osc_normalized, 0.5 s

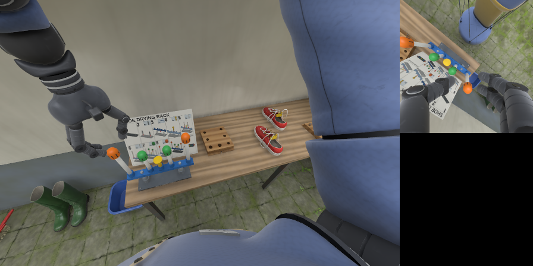R 434 212 445, 0 1 -100, -66 75 1, 48, tips 0 -36 176, 15 35 178, -15 35 178. Base. Head -10 47. Camera 134 -15 763, 66 -11 -74, -17 -99 0

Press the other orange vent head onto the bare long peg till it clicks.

done
